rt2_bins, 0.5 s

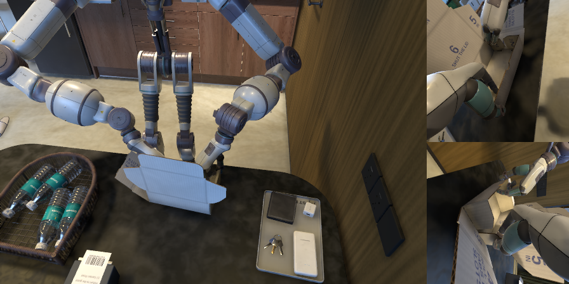R 624 64 60, 64 -7 -76, 11 99 1, 0, tips 22 49 152, 25 66 154, 9 56 78. L 552 288 48, -5 20 -98, -62 76 19, 21, tips 21 -30 153, 22 -89 155, 8 -55 93. Base. Camera 1261 335 910, -72 -5 -70, -7 100 0

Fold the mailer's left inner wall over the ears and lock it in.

0 128 128 128 128 128 128 255 128 128 128 128 128 128 128 128 128 135 129 124 135 152 64 233 129 123 127 129 134 126 128 128 125 128 128 128
